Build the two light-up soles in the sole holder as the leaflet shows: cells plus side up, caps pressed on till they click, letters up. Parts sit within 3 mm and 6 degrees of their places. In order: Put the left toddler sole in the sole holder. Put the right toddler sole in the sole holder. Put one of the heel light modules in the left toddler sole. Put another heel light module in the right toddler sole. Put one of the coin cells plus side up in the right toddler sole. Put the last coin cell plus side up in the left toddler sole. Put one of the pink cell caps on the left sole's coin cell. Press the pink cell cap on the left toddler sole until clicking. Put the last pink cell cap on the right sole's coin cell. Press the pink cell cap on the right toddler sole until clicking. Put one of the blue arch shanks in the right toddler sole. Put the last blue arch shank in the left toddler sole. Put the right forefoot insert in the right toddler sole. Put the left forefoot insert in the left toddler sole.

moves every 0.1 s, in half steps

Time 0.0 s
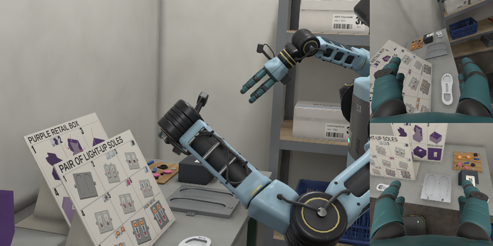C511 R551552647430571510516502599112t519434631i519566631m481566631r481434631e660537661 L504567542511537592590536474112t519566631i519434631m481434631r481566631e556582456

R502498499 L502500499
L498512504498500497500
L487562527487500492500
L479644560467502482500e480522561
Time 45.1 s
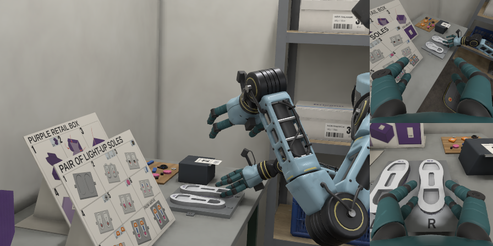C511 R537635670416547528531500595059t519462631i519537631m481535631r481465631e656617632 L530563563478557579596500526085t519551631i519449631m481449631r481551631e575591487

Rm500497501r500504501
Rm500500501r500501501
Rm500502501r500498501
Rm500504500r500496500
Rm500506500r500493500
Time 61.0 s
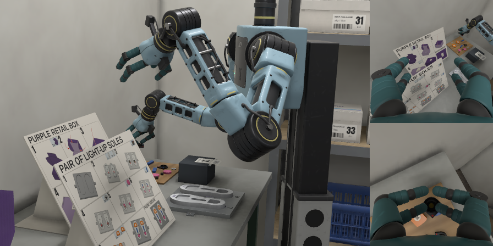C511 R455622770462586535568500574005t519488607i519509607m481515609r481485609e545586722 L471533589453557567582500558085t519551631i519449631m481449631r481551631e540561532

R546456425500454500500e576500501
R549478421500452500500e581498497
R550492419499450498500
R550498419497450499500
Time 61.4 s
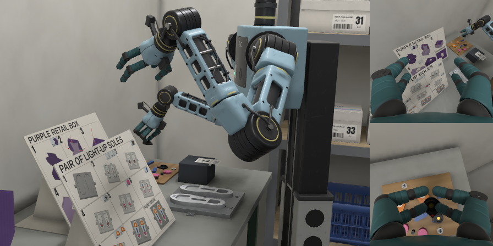C511 R463617757454585524545499589004t519488607i519509607m481515609r481485609e558586721 L471533589453557567582500558085t519551631i519449631m481449631r481551631e540561532

R550500419497450499500
R550500419498450501500
R550500419498450501500
R550500419498450501500
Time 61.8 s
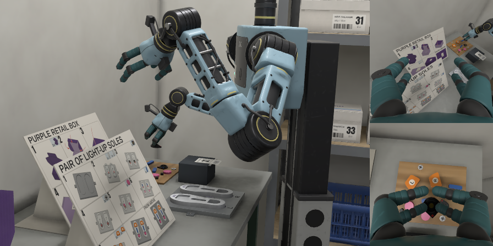C511 R471617743449585510519500598004t519488607i519509607m481515609r481485609e571583720 L471533589453557567582500558085t519551631i519449631m481449631r481551631e540561532

R548500419497450499500e563472512
R548502419497450499500e559468516
R548502419497450499500
R550502419498450501500
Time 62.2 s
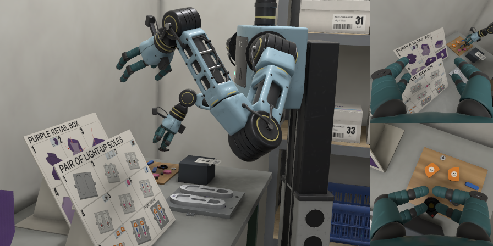C511 R478617729449586495491500600004t519488607i519509607m481515609r481485609e581579722 L471533589453557567582500558085t519551631i519449631m481449631r481551631e540561532

R548500419498450501500
R550500419498448501500
R548500419500448500500
R548500419500448500500
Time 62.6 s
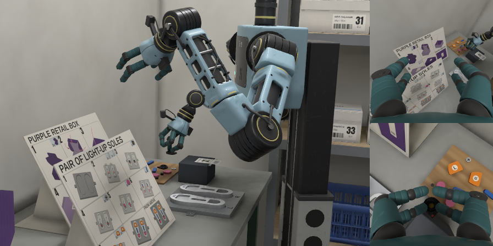C511 R486617716452586481463499593004t519488607i519509607m481515609r481485609e588573724 L471533589453557567582500558085t519551631i519449631m481449631r481551631e540561532

R548500419499450498500
R548500419497450499500
R548500419497450499500
R548500419498450501500
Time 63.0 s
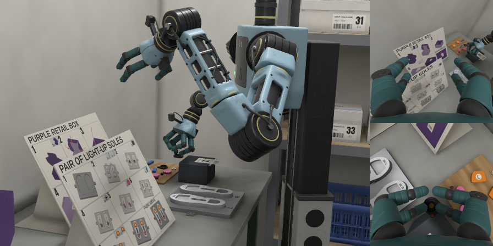C511 R494617702459586469438499579004t519488607i519509607m481515609r481485609e592569728 L471533589453557567582500558085t519551631i519449631m481449631r481551631e540561532

R548500419498450501500
R548500419497450499500
R548500419499450498500
R548500419499450498500
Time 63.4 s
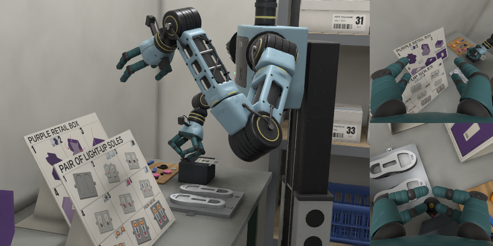C511 R502617688470586459419500558004t519488607i519509607m481515609r481485609e592566732 L471533589453557567582500558085t519551631i519449631m481449631r481551631e540561532

R547498418500450500500
R547498418498448501500
R548500419497448499500
R546500420497448499500
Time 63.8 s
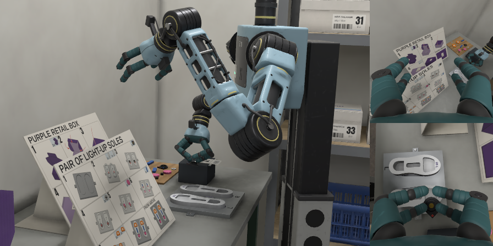C511 R510617674483586451405499533004t519488607i519509607m481515609r481485609e588567736 L471533589453557567582500558085t519551631i519449631m481449631r481551631e540561532

R546500420499450498500
R545500418500450500500
R547500418500450500500
R547500418500450500500
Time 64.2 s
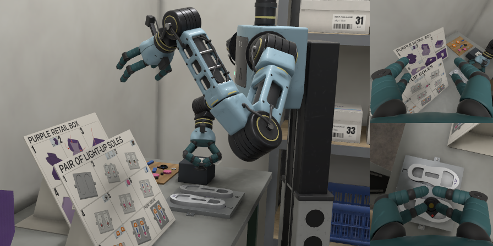C511 R517617660497586449400499505004t519488607i519509607m481515609r481485609e580572736 L471533589453557567582500558085t519551631i519449631m481449631r481551631e540561532

R547500418499450498500
R545504418497450499500
R544514421497452499500
R541526427497454499500
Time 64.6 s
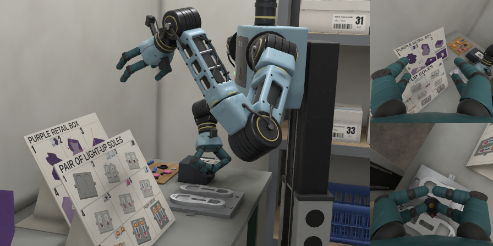C511 R525619647511586450403500477004t519488607i519509607m481515609r481485609e572579730 L471533589453557567582500558085t519551631i519449631m481449631r481551631e540561532

R533538440500462500500
R526548457500472500500
R517554472500482500500
R512558483498488501500
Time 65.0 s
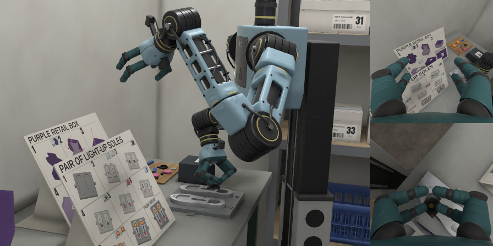C511 R529627639519586453407500462004t519488607i519509607m481515609r481485609e567583725 L471533589453557567582500558085t519551631i519449631m481449631r481551631e540561532

R507556492
R505552497
R503534501
R503518501500500500500
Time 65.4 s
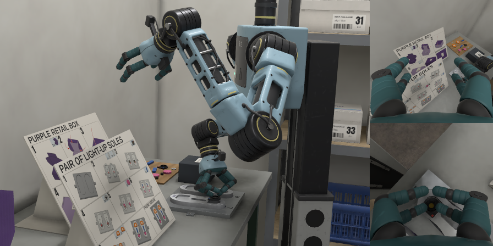C511 R530634638520586452408499460004t519488607i519509607m481515609r481485609e566583724 L471533589453557567582500558085t519551631i519449631m481449631r481551631e540561532

R502504504
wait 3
R503500501
hold
hold
R500500500500496500500
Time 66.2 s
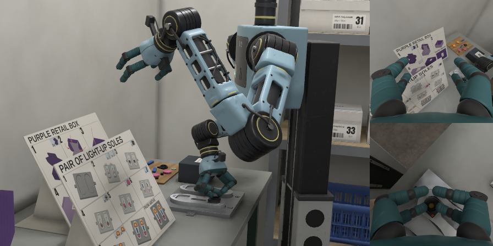C511 R530635638520586453408500460004t519488607i519509607m481515609r481485609e566583724 L471533589453557567582500558085t519551631i519449631m481449631r481551631e540561532

R500502500500492500500
R500506500
R501510502
R503512501
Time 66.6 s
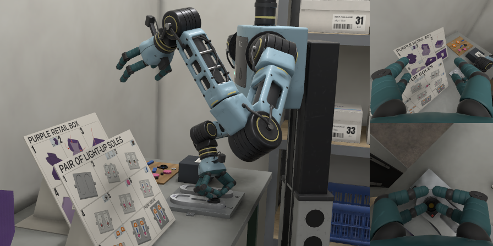C511 R530636638522586453410500457004t519488607i519509607m481515609r481485609e565584724 L471533589453557567582500558085t519551631i519449631m481449631r481551631e540561532

R503512501
R503508501
hold
hold
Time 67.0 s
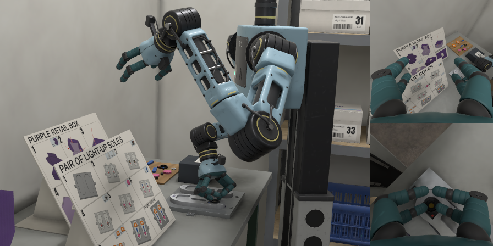C511 R530637638522586453410500457004t519488607i519509607m481515609r481485609e565584724 L471533589453557567582500558085t519551631i519449631m481449631r481551631e540561532

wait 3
Rt500499500i500502500m500497498r500503498
Rt500496501i500505502m500500499r500500499
Rt500494501i500508502m500503500r500498500
Rt500495501i500508502r500497500
Rt500497501
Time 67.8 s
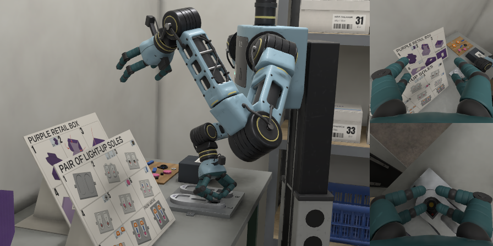C511 R530637638522586453410500457016t519483608i519515608m481517609r481484609e565584724 L471533589453557567582500558085t519551631i519449631m481449631r481551631e540561532

Ri500503501
hold
hold
R495486509
R485472520501502497500t500498500i500502500m500502500r500498500
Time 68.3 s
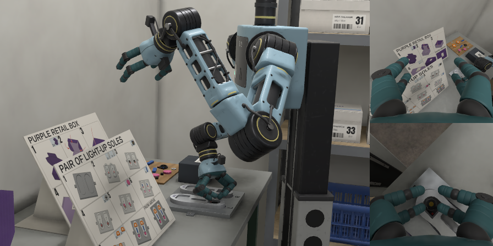C511 R529636639522586453410500457020t519482609i519518609m481518609r481482609e565584724 L471533589453557567582500558085t519551631i519449631m481449631r481551631e540561532

R469458542503504496500
R455452564505508496500t500498500
R445452580505510496500
R442454592505512493500
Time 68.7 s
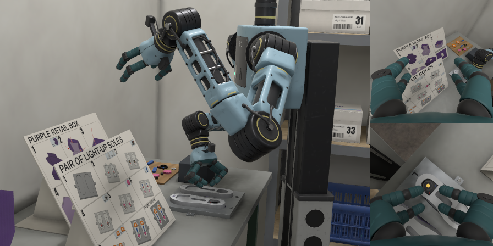C511 R522629649522586454408503461024t519480609i519520609m481520609r481480609e563582729 L471533589453557567582500558085t519551631i519449631m481449631r481551631e540561532

R440458597504514494500
R440462602504516494500e491478546
R442466605503516496500e495476545
R445468606503516496500
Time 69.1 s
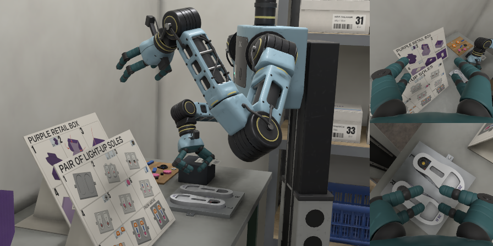C511 R512622666521586454405506470024t519480609i519520609m481520609r481480609e561579737 L471533589453557567582500558085t519551631i519449631m481449631r481551631e540561532

R445472606503518496500
R443476607503518496500
R441480608501518497500
R441482608500518500500
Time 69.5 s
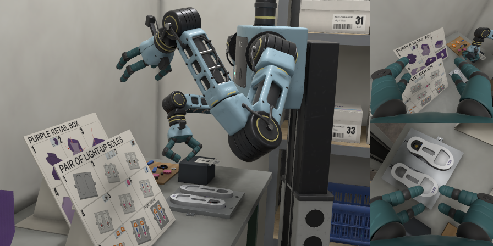C511 R502618683517586452402509480024t519480609i519520609m481520609r481480609e560574744 L471533589453557567582500558085t519551631i519449631m481449631r481551631e540561532

R440486606500520500500
R440490606501520502500
R440494606501522502500
R440498606499522503500e488492512
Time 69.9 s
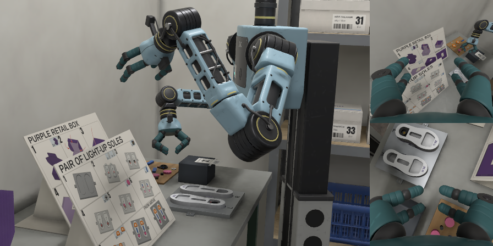C511 R491617701511586450401508491024t519480609i519520609m481520609r481480609e559570748 L471533589453557567582500558085t519551631i519449631m481449631r481551631e540561532

R440504606500522504500e486494507
R442510605500524504500
R444516605501526506500
R449524606501530506500
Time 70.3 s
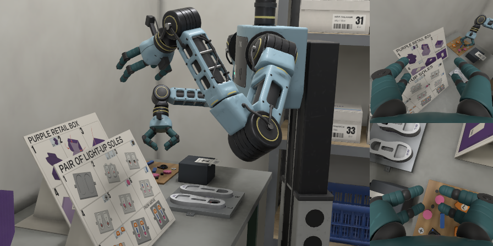C511 R481618719502586448400506505024t519480609i519520609m481520609r481480609e556569750 L471533589453557567582500558085t519551631i519449631m481449631r481551631e540561532

R458532607503532505500
R468542609503536505500
R488552604503540505500
R506560597503544507500
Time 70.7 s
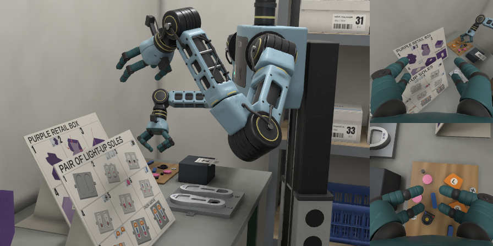C511 R475625737489585449403503526024t519480609i519520609m481520609r481480609e555569750 L471533589453557567582500558085t519551631i519449631m481449631r481551631e540561532

R524562582503542505500
R533560564503536505500
R534554544504526503500
R528546526503518501500
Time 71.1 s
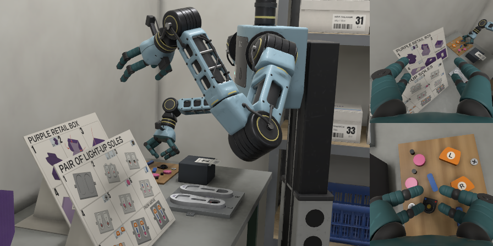C511 R479635747478585453410501544024t519480609i519520609m481520609r481480609e561571747 L472532589453557567582500558085t519551631i519449631m481449631r481551631e540561532

R518530514
R509516505
hold
hold
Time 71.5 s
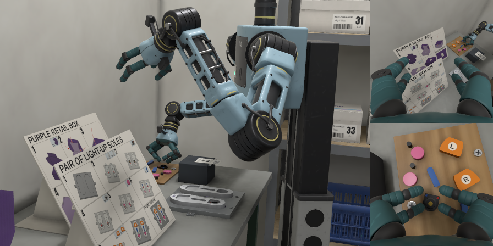C511 R481638749476586454411500546024t519480609i519520609m481520609r481480609e562571746 L471533589453557567582500558085t519551631i519449631m481449631r481551631e540561532

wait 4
R501498497
hold
hold
hold
R504506498501502502500
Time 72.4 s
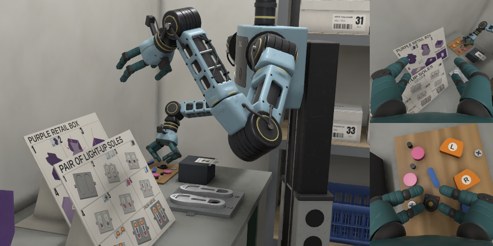C511 R481638748476586454411500546024t519480609i519520609m481520609r481480609e563571746 L471533589453557567582500558085t519551631i519449631m481449631r481551631e540561532

R504512498
R505518497
R504516498t500505500i500495500m500495500r500505500
R504512498
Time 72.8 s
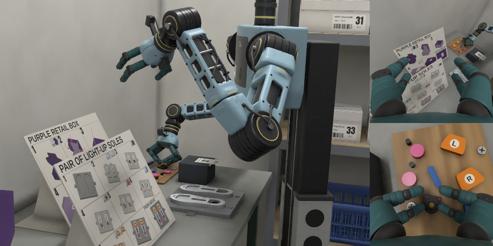C511 R481640748476586455412500547020t519482609i519518609m481518609r481482609e563572745 L471533589453557567582500558085t519551631i519449631m481449631r481551631e540561532

R502506499t500505500i500495500m500495500r500505500
Rt500505500i500495500m500495500r500505500
Rt500505500i500495500m500495500r500505500
Rt500500499i500499500m500499500r500501500
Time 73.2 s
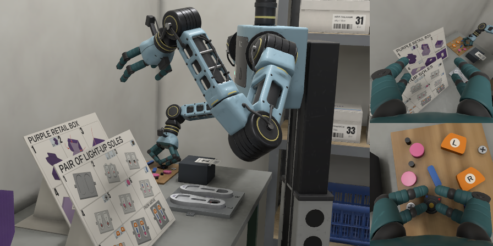C511 R481641748475586455412500547008t519488609i519513609m481515610r481485610e563572745 L471533589453557567582500558085t519551631i519449631m481449631r481551631e540561532

Rt500500499i500499499m500498498r500503498
Rt500499499
Rt500501500i500498499m500496498r500504498
hold
Rt500501500
R502496499
R502490499
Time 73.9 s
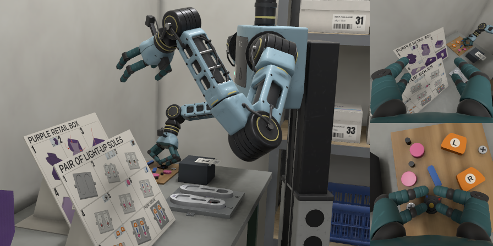C511 R481641748476586455412500547006t519488608i519511608m481515609r481485610e563572745 L471533589453557567582500558085t519551631i519449631m481449631r481551631e540561532

R502482499
R503476501
R503480501
hold
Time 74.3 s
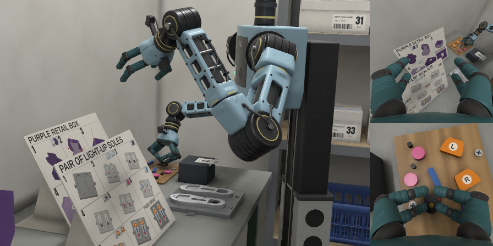C511 R481638748475586455412500547006t519488608i519511608m481515610r481485610e564572746 L471532589453557567582500558085t519551631i519449631m481449631r481551631e540561532

hold
hold
hold
R499488489500506500500t500501499i500498499m500494497r500506497
R496474478499514498500t500502499
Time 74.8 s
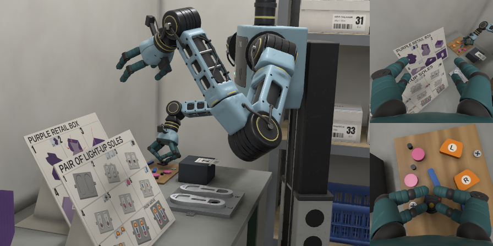C511 R481637747475586455413500549005t519489608i519510608m481515610r481485610e564571746 L471533589453557567582500558085t519551631i519449631m481449631r481551631e540561532

R494460456500526496500i500498498
R495452438500536496500i500499499r500506496
R501448420501542493500m500494496
R510446409503544492500
